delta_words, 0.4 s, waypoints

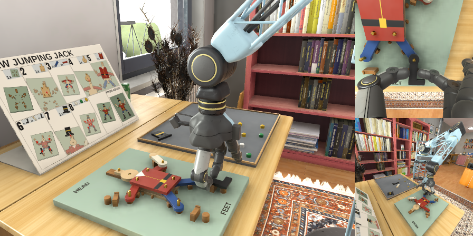R 75 378 582, 2 100 1, 48 -2 88, 17, tips 0 -22 158, 30 116 163, 0 18 160, -30 118 163. Base. Camera 421, 0 35 94, 100 1 0

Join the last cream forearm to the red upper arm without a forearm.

R right 1 up 32 away 28 ccw 3 open 3t500500500i500508495m500502500r500506495 B500500500
